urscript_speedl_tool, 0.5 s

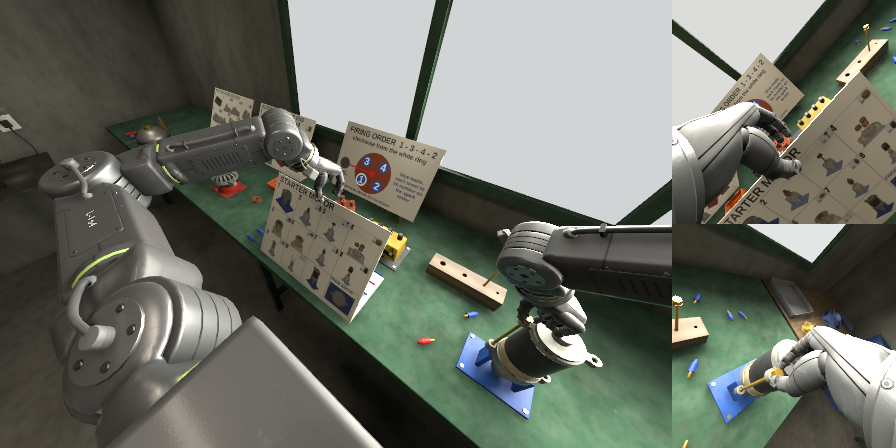R 362 418 172, 0 100 0, 97 0 -25, 4, tips 13 28 104, 14 50 106, 5 38 53, -8 36 47, -18 35 43. L -18 348 453, 0 100 0, -76 0 -65, 33, tips 12 -16 105, 20 -62 105, 5 -63 106, -8 -34 55, -18 -33 50. Base. Camera 665, 0 70 71, 100 0 0

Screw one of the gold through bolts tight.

speedl(in_tool([0.000, -0.001, 0.002, 0.00, 0.00, -0.53]), a=5) # right
rq_move(238) # right
set_thumb([-0.003, -0.013, 0.002]) # right
set_index([-0.002, 0.014, 0.003]) # right
set_middle([0.000, 0.002, 0.000]) # right
set_ring([0.000, 0.001, 0.000]) # right
set_little([0.000, 0.000, 0.000]) # right
speedl(in_tool([0.000, 0.000, 0.000, 0.00, 0.00, 0.00]), a=5) # left
rq_move(148) # left
set_thumb([0.000, 0.000, 0.000]) # left
set_index([0.000, 0.000, 0.000]) # left
set_middle([0.000, 0.000, 0.000]) # left
set_ring([0.000, 0.000, 0.000]) # left
set_little([0.000, 0.000, 0.000]) # left
set_base([0.000, 0.000, 0.000])
